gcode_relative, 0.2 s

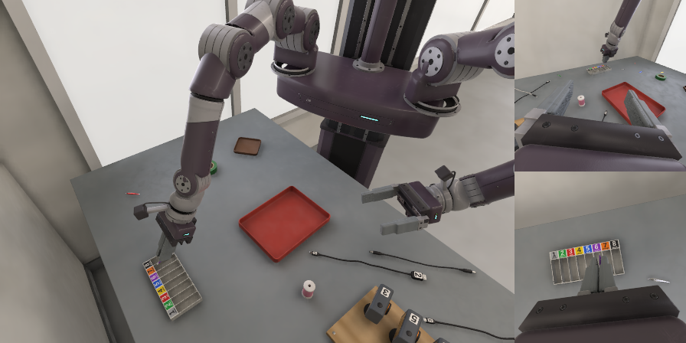R 616 -246 896, 44 -19 -87, -39 -92 1, 6. L 334 166 1022, 61 -77 -18, -79 -59 -16, 94. Base. Camera 833 146 1541, -63 -37 -69, -51 86 1

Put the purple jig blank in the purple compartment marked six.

T1 G91 G1 X4.0 Y3.4 Z-15.8 A-0.2 B-0.6 C0.5 S0.0
